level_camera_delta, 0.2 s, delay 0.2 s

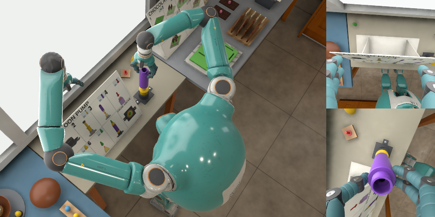R -12 1237 772, -2 100 -1, 96 2 -29, 37, tips 0 -26 145, 12 28 146, -12 27 146. L -300 1090 557, 0 100 0, 60 0 80, 126, tips 0 75 145, 12 -74 147, -12 -74 147. Base. Camera 1466, 6 90 43, 100 -6 0

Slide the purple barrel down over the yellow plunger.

R500533500500500500485t500519493i500484495m500484496 L500500500 B500500500
